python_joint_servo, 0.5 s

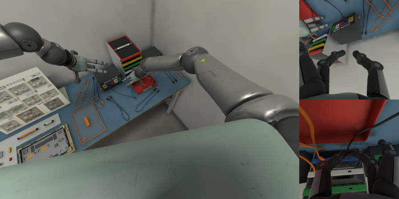R joints 76 6 -120 56 -26 -9 27, 722 12 51, 48 27 -83, -46 89 2, 5, tips 0 -14 143, 23 77 145, 0 9 144, -23 87 141. L joints 111 52 -117 111 -55 -16 48, 626 249 299, 51 -8 -85, 14 99 0, 18, tips 0 18 145, 23 -103 129, 0 -17 146, -23 -102 129. Torso joints 888. Base. Camera 121 -10 756, 47 -9 -88, -19 -98 0
right.servo_j([1.334, 0.109, -2.097, 0.975, -0.446, -0.164, 0.471])
right.gripper.move(0.005)
right.move_thumb(0.000, -0.014, 0.143)
right.move_index(0.023, 0.077, 0.145)
right.move_middle(0.000, 0.009, 0.144)
right.move_ring(-0.023, 0.087, 0.141)
left.servo_j([1.940, 0.901, -2.042, 1.942, -0.963, -0.271, 0.840])
left.gripper.move(0.018)
left.move_thumb(0.000, 0.018, 0.145)
left.move_index(0.023, -0.103, 0.129)
left.move_middle(0.000, -0.017, 0.146)
left.move_ring(-0.023, -0.102, 0.129)
torso.move(0.888)
base.move(0.000, 0.000, 0.000)

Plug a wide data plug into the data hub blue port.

right.servo_j([1.327, 0.095, -2.092, 0.944, -0.440, -0.159, 0.469])
right.gripper.move(0.000)
right.move_thumb(0.000, 0.019, 0.122)
right.move_middle(0.000, -0.038, 0.099)
right.move_ring(-0.023, 0.089, 0.140)
left.gripper.move(0.019)
left.move_thumb(0.000, 0.019, 0.145)
left.move_index(0.023, -0.102, 0.130)
